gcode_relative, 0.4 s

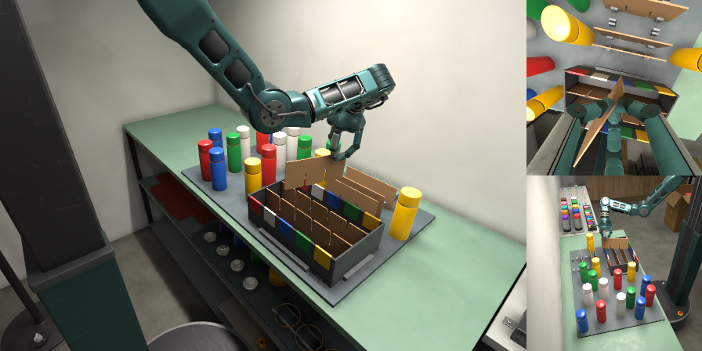R 544 -70 239, -1 8 -100, -31 -95 -7, 0, tips 0 -10 153, 6 3 150, -6 3 151. Base. Camera -94 -522 632, 54 66 -52, 78 -63 0

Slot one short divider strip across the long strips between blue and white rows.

G91 G1 X-30.2 Y15.8 Z-25.0 A-0.4 B1.2 C14.7 S23.0
